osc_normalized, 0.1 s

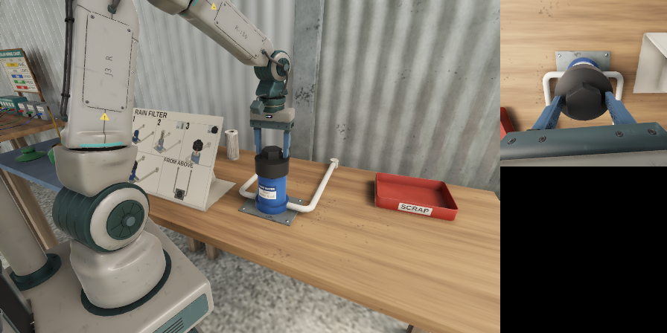R 490 0 190, 1 1 -100, -40 92 1, 69. Base. Camera 16 -425 457, 60 66 -44, 73 -69 -4

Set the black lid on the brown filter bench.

[0.000, -0.003, 0.000, 0.000, 0.000, 0.000, -0.25, 0.000, 0.000, 0.000]
